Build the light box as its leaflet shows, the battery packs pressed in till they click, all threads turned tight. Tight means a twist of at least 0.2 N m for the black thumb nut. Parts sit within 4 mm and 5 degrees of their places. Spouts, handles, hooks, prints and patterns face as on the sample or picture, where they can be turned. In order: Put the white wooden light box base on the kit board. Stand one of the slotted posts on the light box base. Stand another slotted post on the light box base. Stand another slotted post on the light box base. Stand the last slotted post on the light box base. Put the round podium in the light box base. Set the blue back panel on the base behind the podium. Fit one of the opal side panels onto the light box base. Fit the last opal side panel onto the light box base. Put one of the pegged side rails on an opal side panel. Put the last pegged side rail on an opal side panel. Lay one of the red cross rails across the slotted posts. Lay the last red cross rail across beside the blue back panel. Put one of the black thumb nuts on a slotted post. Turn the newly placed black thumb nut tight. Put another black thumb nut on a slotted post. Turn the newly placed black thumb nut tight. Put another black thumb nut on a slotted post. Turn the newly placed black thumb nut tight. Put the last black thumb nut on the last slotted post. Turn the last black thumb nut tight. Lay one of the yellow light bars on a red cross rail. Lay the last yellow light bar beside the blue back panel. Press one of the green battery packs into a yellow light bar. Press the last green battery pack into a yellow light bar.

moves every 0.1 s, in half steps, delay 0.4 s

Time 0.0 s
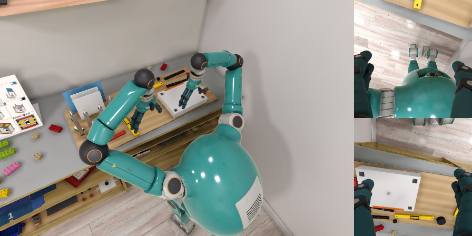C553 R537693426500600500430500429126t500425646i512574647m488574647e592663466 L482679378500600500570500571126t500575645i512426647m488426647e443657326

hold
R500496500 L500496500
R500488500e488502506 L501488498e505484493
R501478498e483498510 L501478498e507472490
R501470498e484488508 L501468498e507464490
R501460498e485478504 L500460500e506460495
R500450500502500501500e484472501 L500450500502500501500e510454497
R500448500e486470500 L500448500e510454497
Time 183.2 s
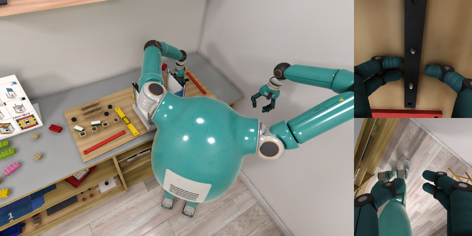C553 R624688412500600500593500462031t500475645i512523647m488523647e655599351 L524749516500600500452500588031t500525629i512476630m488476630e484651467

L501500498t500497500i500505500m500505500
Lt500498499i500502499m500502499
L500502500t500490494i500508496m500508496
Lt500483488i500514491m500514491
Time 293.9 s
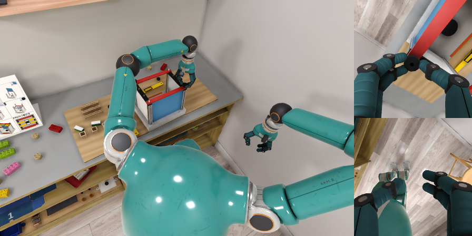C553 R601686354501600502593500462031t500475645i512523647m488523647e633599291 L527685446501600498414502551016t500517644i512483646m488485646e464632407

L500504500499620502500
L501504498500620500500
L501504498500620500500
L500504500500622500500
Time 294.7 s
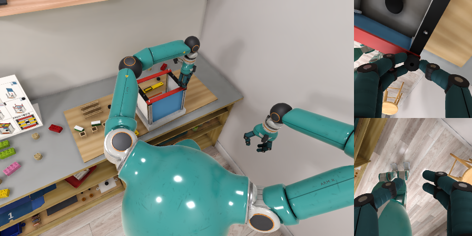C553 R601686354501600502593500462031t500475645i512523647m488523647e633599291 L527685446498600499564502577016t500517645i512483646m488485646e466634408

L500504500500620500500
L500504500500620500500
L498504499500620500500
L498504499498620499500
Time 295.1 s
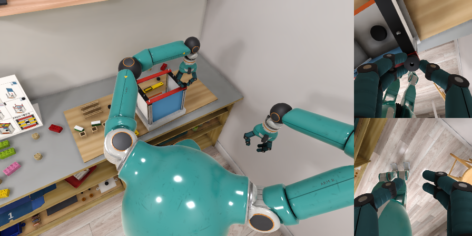C553 R601686354501600502593500462031t500475645i512523647m488523647e633599291 L527685446497600501600503500016t500517645i512483646m488485646e465636408

L499504502498620499500
L499504502500620500500
L499504502500620500500
L497504501500620500500
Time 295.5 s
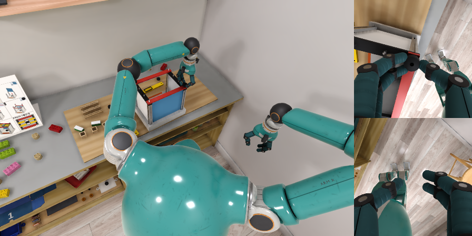C553 R601686354501600502593500462031t500475645i512523647m488523647e633599291 L527685446499600503565503424016t500517645i512483646m488485646e463637408

L499504502500620500500
L499504502500614500500i500517493
L500504500499574502500
hold
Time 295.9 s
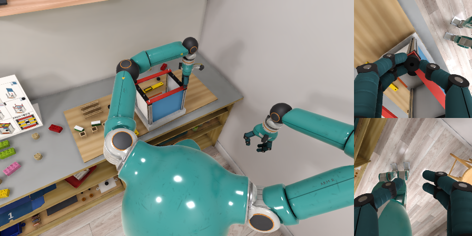C553 R601686354501600502593500462031t500475645i512523647m488523647e633599291 L527685446501600502483502401016t500517645i512483646m488485646e462639408

hold
hold
R500498500 L500500500
hold
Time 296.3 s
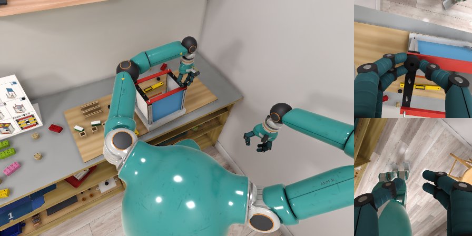C553 R601686354501600503593500462031t500475645i512523647m488523647e633599291 L527685446502600501421502438016t500517645i512483646m488485646e462640409

hold
hold
L500502500500498500500t500489496i500510496m500506498
L500502500500492500500t500498500i500502500m500501500
L500502500500474500500t500501500i500499500m500499500
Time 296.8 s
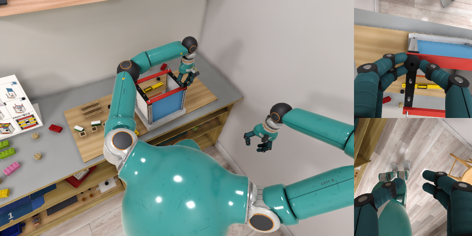C553 R601686354501600502593500462031t500475645i512523647m488523647e633599291 L527685446502600500420502440016t500517645i512483646m488485646e463640409

L501500498500452500500t500502500i500498500m500498500
L501496498500420500500t500503500i500497500m500497500
L503492499500396500500t500504500i500496500m500496500
L503490499500384500500i500497500
L503492499498382499500m500496500
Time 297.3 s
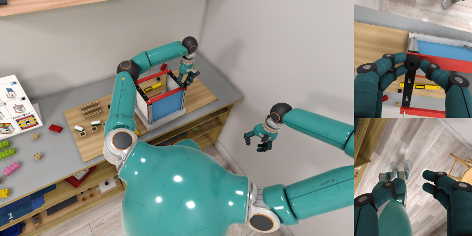C553 R601686354501600503593500462031t500475645i512523647m488523647e633599290 L527685446502600501425502433019t500519645i512482647m488484647e462640409

L502494501498382499500t500501500i500499500
L502498501500382500500t500501500i500499500
L502500501500380500500
L502500501500380500500t500501500m500499500
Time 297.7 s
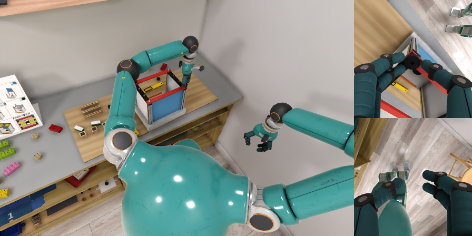C553 R601686354501600503592500462031t500475645i512523647m488523647e633599290 L527684446501600502486502401026t500523645i512478646m488480647e463638408

L501500503498382499500
L501500503498382499500
L499500502500382500500
L499500502500382500500
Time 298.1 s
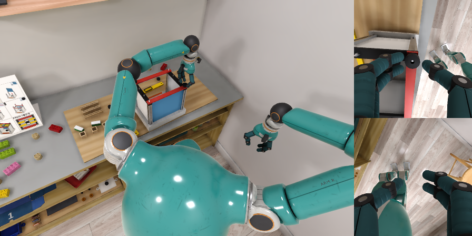C553 R601686354501600503593500462031t500475645i512523647m488523647e633599290 L528683446500600502566501425029t500524645i512477646m488477647e464637408

L499500502500382500500e501488498
L498500504500380500500
L499500502500380500500
L499500502500382500500
